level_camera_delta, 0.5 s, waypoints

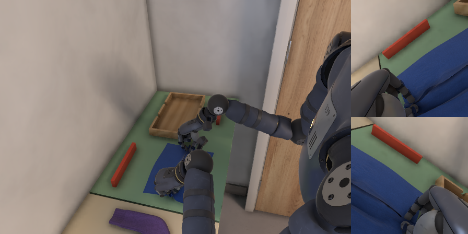R 6 671 701, -2 99 -10, -96 1 27, 0, tips 16 38 122, 17 53 122, 6 44 63, -10 41 57, -21 41 51. L -55 671 511, 4 99 10, 94 -1 -34, 0, tips 16 -37 122, 17 -54 123, 7 -45 63, -10 -41 57, -22 -41 51. Base. Camera 1444, -4 59 81, 100 6 0

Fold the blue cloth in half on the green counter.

R498488502500500500501t501514495i502488495m500500500r499502499l500500500 L498488501500500500500t501484495i502514495m500500500r500498499l501501500 B500500500
